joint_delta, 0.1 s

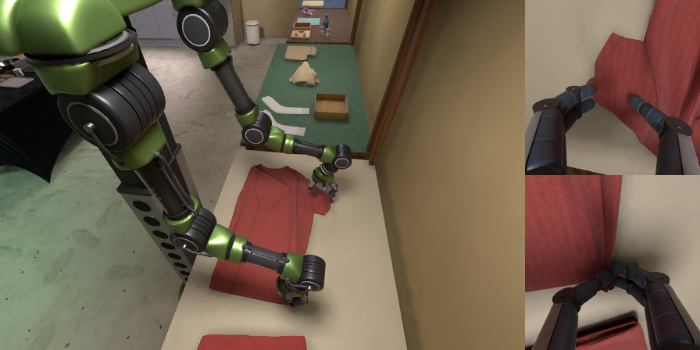R joints 5 1 79 -3 -110 -5, 418 -253 828, 16 0 -99, 99 -1 16, 0, tips 0 -6 142, 12 7 145, -12 7 144. L joints -1 15 64 1 -112 1, 506 210 853, 13 0 -99, -99 0 -13, 48, tips 0 33 146, 12 -32 147, -12 -32 147. Torso joints 793. Base. Camera 399 -549 1748, -15 68 -72, 98 17 -5

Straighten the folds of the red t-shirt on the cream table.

R500501499500500500500t500514493i500487494m500487494 L502515473502502497501t500500500i500500500m500500500 B500500500
